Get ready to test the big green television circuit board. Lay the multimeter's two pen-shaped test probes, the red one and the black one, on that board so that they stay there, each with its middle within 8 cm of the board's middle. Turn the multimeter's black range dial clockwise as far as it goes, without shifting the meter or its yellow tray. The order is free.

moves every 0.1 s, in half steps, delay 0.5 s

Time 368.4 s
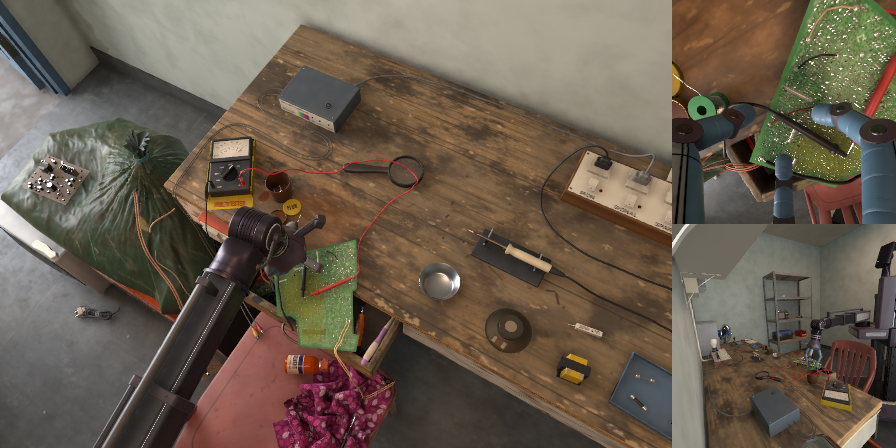C561 R454756366515597520501521402058t500463647i532518647m468519647e435696331

hold
R498500500
hold
hold
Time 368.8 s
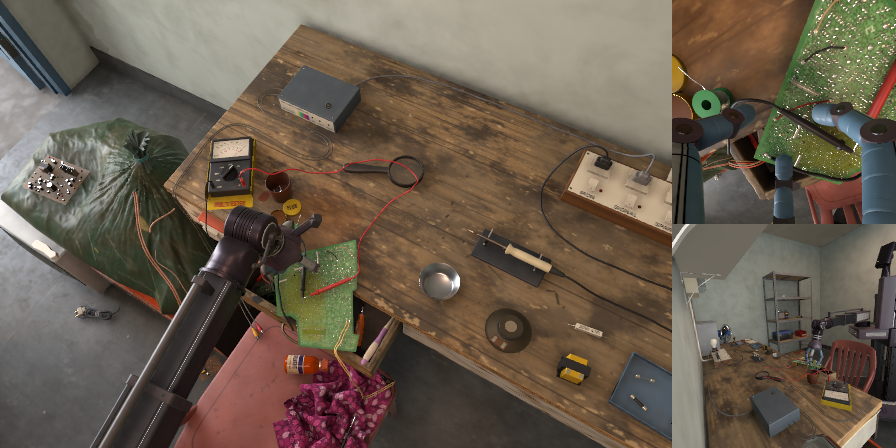C561 R452756367515597520501520402059t500463647i532519647m467519647e434696331

hold
hold
R500494500
R500482500e500482500
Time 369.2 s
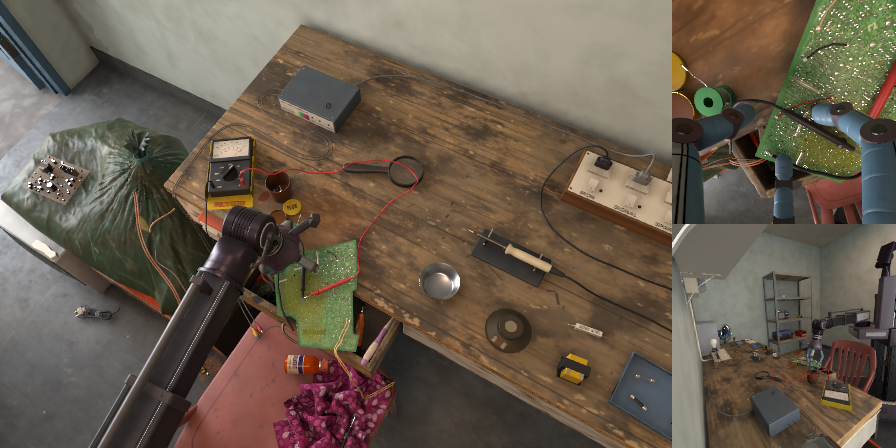C561 R452756367515597520501520402059t500463647i532519647m467519647e433696331

R500464500e500466500
R500446500e497452496
R500434500e497444494
R500428500e495442495
R500432500e497444496
R500442500e502444502
